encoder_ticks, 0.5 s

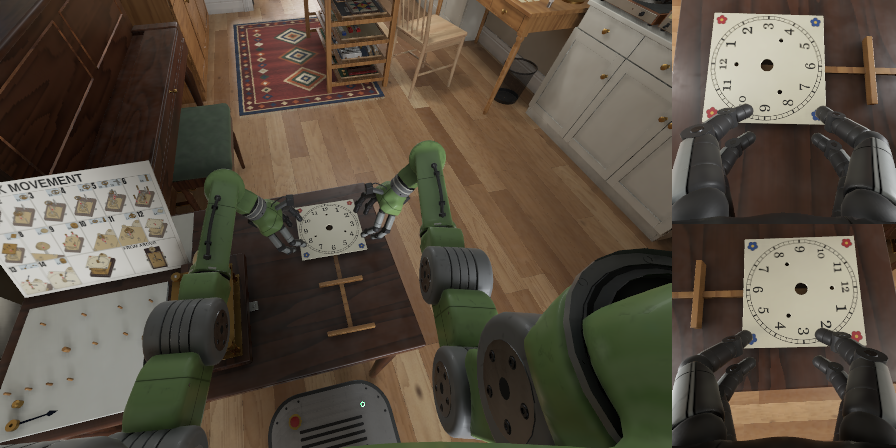R joints 16 5 62 23 72 -122 30, 558 -204 57, 1 52 -86, 100 -2 0, 69, tips 18 -43 146, 18 43 147, -18 43 147, -18 -43 147. L joints -8 4 62 26 65 -107 40, 563 0 57, -1 -52 -86, -100 2 0, 69, tips 18 43 147, 18 -43 147, -18 -42 147, -18 43 146. Torso joints 695. Base. Camera 104 -16 751, 55 -12 -82, -21 -98 0
2230,2110,2758,2313,2871,661,2389,69,18,-43,146,18,43,147,-18,43,147,-18,-43,147,1958,2098,2754,2339,2786,833,2508,69,18,43,147,18,-43,147,-18,-42,147,-18,43,146,695,0,0,2048

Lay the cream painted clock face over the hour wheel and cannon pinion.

2219,2139,2682,2330,2844,709,2357,69,18,-43,146,18,43,147,-18,43,147,-18,-44,147,1950,2135,2704,2300,2757,899,2458,69,18,43,147,18,-42,147,-18,-43,147,-18,42,146,693,0,0,2048
